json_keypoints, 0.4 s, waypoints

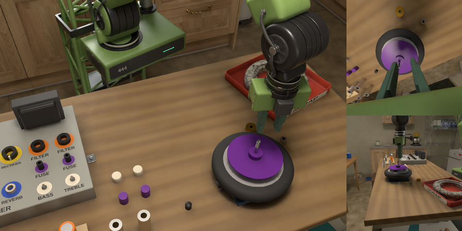R 801 -19 155, 0 0 -100, 50 86 0, 30. Base. Camera 1106 -507 769, -55 40 -73, 58 81 0
{"arm": {"points": [800.8, -18.4, 275.1, 788.4, -40.1, 155.1, 813.6, 3.0, 155.1]}, "base": [0.0, 0.0, 0.000]}

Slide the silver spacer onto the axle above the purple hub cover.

{"arm": {"points": [784.6, 83.6, 207.1, 782.7, 58.9, 87.0, 785.8, 108.7, 87.1]}, "base": [-0.2, -0.1, 0.000]}
